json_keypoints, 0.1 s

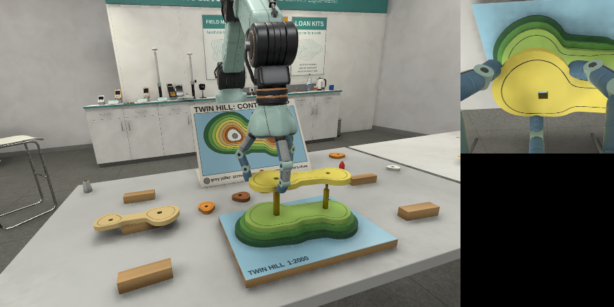R 621 -105 942, 0 0 -100, 56 83 0, 80, tips 0 -51 146, 41 22 146, -41 23 146. Base. Camera 1024 -304 1128, -92 25 -28, 28 96 -5
{"arm": {"points": [620.2, -105.5, 1061.8, 592.8, -146.7, 941.6, 648.3, -63.6, 942.0], "thumb": [0.0, -50.7, 146.2], "index": [40.7, 22.2, 146.4], "middle": [-41.1, 22.6, 146.2]}, "base": [0.0, 0.0, 0.000]}

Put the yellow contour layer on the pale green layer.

{"arm": {"points": [620.1, -105.4, 1052.0, 596.9, -140.4, 931.8, 644.3, -69.5, 932.2], "thumb": [0.0, -17.3, 137.8], "index": [-0.5, -1.6, 128.3], "middle": [1.9, -2.3, 126.3]}, "base": [0.0, -0.2, 0.000]}
